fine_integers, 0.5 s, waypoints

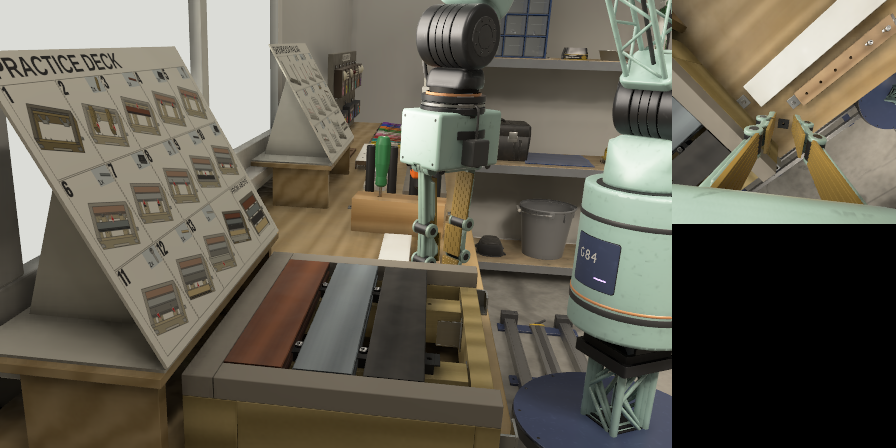R 706 274 56, 0 0 -100, -97 -22 0, 33. Base. Camera 1185 1058 388, -35 -89 -28, -93 36 3
70565,27386,5558,24563,-19578,-19,3334,0,0,0

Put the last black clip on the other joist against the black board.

70459,27366,2583,24560,-19575,-20,3335,3,7,0
